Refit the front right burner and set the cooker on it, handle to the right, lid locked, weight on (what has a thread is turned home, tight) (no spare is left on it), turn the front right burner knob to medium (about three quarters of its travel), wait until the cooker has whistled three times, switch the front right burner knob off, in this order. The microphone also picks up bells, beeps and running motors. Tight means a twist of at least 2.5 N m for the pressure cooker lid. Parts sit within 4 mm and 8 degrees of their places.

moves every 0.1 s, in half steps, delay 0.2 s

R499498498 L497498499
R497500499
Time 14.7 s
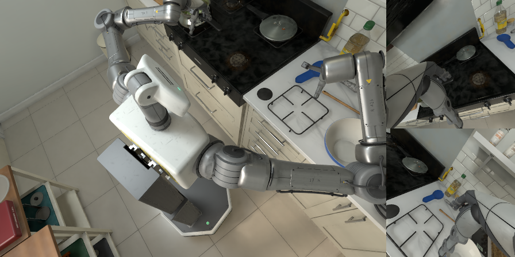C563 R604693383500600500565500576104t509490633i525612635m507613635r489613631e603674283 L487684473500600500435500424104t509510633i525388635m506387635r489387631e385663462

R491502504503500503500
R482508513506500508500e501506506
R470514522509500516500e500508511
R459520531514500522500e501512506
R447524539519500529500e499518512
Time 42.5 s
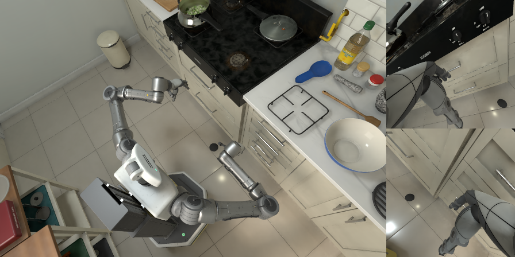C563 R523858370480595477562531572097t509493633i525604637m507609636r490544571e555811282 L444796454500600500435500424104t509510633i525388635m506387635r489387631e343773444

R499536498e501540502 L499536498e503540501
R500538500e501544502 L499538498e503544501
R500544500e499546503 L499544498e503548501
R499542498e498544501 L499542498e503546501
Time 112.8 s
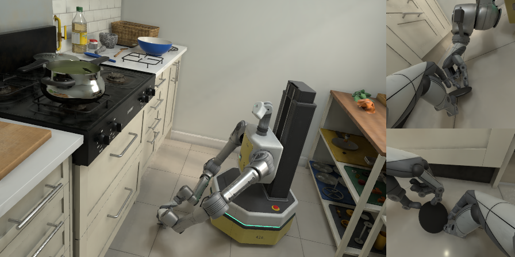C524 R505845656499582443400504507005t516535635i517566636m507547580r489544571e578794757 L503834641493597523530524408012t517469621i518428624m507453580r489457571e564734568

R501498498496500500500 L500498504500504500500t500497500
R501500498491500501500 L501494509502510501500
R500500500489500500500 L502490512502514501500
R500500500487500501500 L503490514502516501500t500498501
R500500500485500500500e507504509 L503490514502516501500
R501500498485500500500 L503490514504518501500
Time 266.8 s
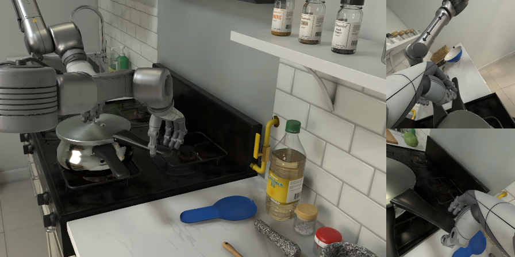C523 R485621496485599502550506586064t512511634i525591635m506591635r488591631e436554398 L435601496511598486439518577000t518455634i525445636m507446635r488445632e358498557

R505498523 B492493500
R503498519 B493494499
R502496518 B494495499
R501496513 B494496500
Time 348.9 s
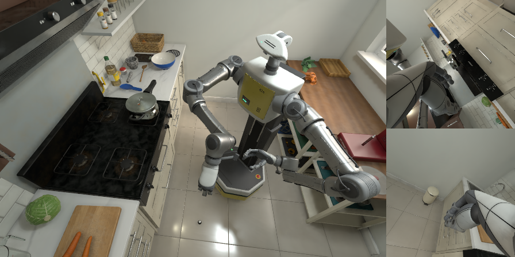C550 R508693323497600498463497407000t518547634i526557635m507555635r489545566e492645434 L571731376408500461539500408064t512489636i525407638m507411637r489429626e650668316

Lm500490499r501506470
hold
Lt500501500r501500494
hold
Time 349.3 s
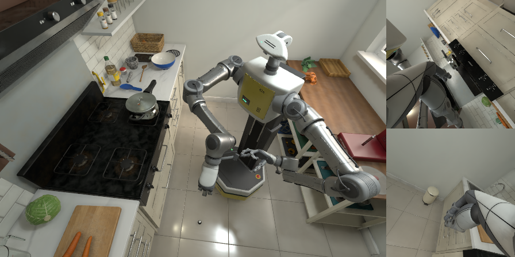C550 R508693323497600498463497407000t518547634i526557635m507555635r489545566e492645434 L571731376408500461539501408104t509510633i525390636m507388635r489457575e650668316

Lr500500499
R499500506t500504499 L499500502t501496501i501499500m500501500
R494508524491500496500t499496500i500504501m500506501r500500501 L489510500507494499500t501493501i501502500m500505500
R489520545481502490500t497481501i501517502m501520502r500499503 L476520496517486496500t502490501i500506500m500508500
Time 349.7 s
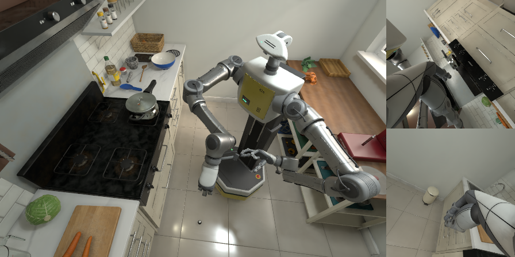C550 R508694323497600498463497407000t518547634i526557635m507555635r489545566e492645434 L571731376408500461539500408104t509509633i525390636m507388636r489457571e650669316

R482532566474502485500t495470500i501527500m501526501r500499505 L465528496525480493500t502490500i500509500m500510500
R478538577470502483500t496473499i499520499m500525499 L459534493527476492500t502490500i500510500m500510500
R480542578468502482500i499514499m499515499 L457536493527476492500t502491500i500510500m500510500
R484544578467502480500i499507499r500500501 L458536491529476493500t502490500i500510500m500511500
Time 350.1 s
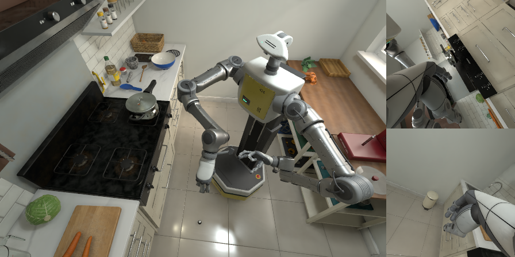C550 R505699332504598483461486409037t514524635i527578637m508577636r489543570e477658451 L565736374413509451549511414084t511498634i525398636m507397636r489457571e645678317

R484544578467502480500e467610612 L461536490530476491500t501496500i500509500m500510500
R481544579467502481500 L460536487530474491500t501497500i500503500m500505500
R481544579467500481500 L457536488529474493500t500501500i500499500m500500499e466544509
R481546579467500481500 L456536490529476493500t500492499i500503499m500503499r500500499
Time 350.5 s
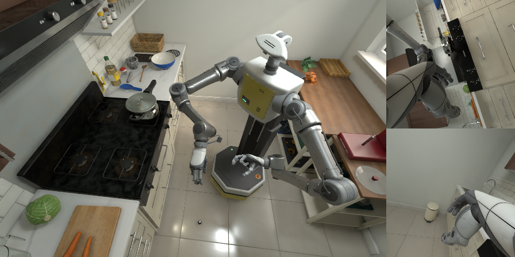C550 R501707347517590460457470415057t513514634i525588635m507587635r489543571e469682475 L556745370424526440565525428062t512489634i525411636m507411636r489457571e640689319

R480544576467502481500 L456536490530476491500t500500499i500500499m500501500r501500500
R480544576467502481500 L457536488530476491500t500498500i500501500
R482546577467502481500 L458534486529476493500t500501500i500501500
R482548577467502481500 L458536486529476493500r499500500
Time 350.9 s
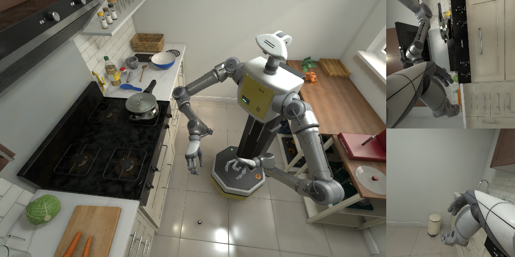C550 R497716363527575439451456425058t513514634i525588635m507588635r489543571e476708500 L547754367438544436578535448058t513486633i525411635m507412635r490457571e634697321

R480548576467502481500 L457536488529476493500i500501500r499500500e467530512
R481548575467502481500 L455536487529476493500m500501500e465526511
R481548575467502481500 L454536485529474493500e467524512
R481548575467502481500 L456534486530476491500
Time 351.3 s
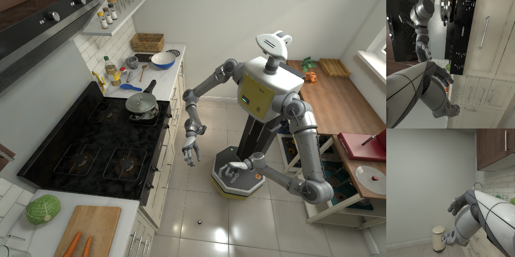C550 R494725378535554423444447437058t513514634i525588635m507588635r489543571e496730521 L538763364452561437587540472057t513485634i525412635m507412635r489457571e628704324

R481550575467504481500 L459534485530476491500
R482548573467504481500 L457536484529476493500
R482548573467502481500 L457536484529476493500
R482548573467502481500 L457536484529476493500e465516511
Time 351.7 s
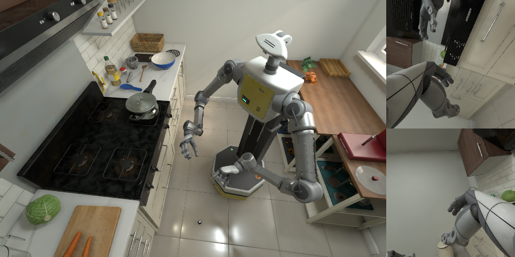C550 R490735394539529413435442451058t513514634i525588635m507588635r489543571e518741531 L529772360467577445593537497057t513485634i525412635m507413635r489457571e622709327

R484542563472504484500 L457536484529476493500e463514510
R488532547477502488500 L457534484529476493500e467514512
R495516528486500492500 L458536482529476493500e468514514
L458536482528476495500e466512514
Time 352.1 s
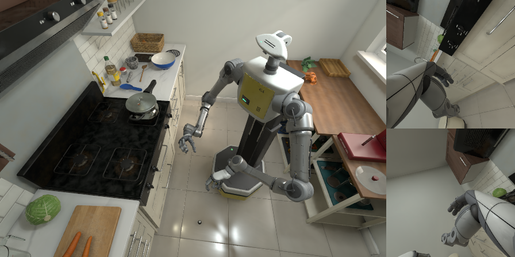C550 R486743408540505408427441466058t513514634i525588635m507588635r489543571e528745534 L520781357481589459593530522057t513485634i525412635m507413635r489457571e615712329

R502500501 L458534482528476495500
L458536480527476492500
L460538481529476493500
L460536483528478495500
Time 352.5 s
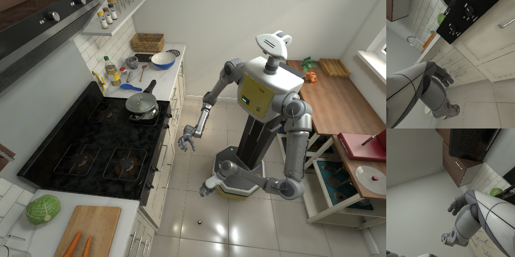C550 R485744410540500408426441468058t513514634i525588635m507588635r489543571e528745534 L511790354492597478588517544057t513485634i525412635m507413635r489457571e607715332

L466528483524480495500
L473522486518484494500
L485512494510490498500
L496502498
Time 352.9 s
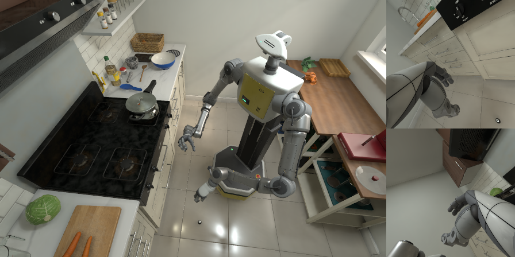C550 R485744410540500408426441468058t513514634i525588635m507588635r489543571e528745534 L503798350499600497580502560057t513485634i525412635m507413635r489457571e600717336

hold
hold
hold
hold
